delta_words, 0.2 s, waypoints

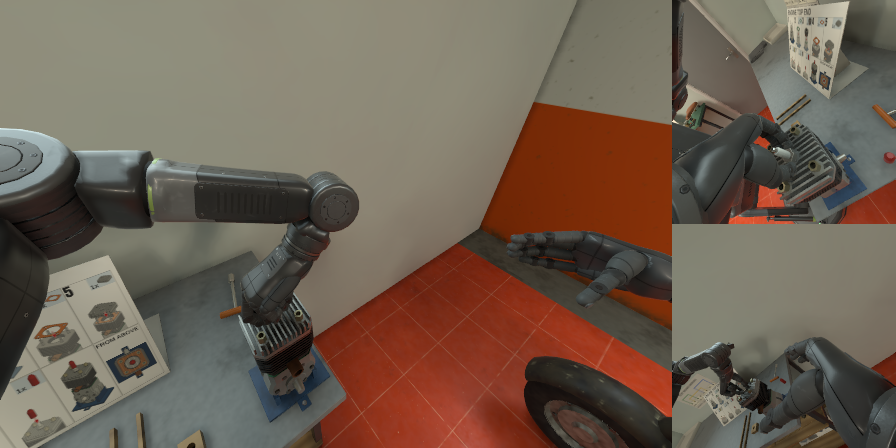R 302 269 252, -97 17 -14, -14 6 99, 96, tips 15 -12 123, 21 106 124, 4 106 125, -13 107 122, -28 104 102. L -108 384 259, 0 100 0, 85 0 53, 18, tips 16 -30 124, 24 -64 126, 6 -62 125, -10 -42 56, -22 -42 51. Base. Camera 639, 0 61 80, 100 0 0

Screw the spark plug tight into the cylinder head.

R right 0t500500500m500500500r500500500 L left 1 down 1 ccw 18 open 9t500506500i499494500m500493500r500501502l500501502 B500500500
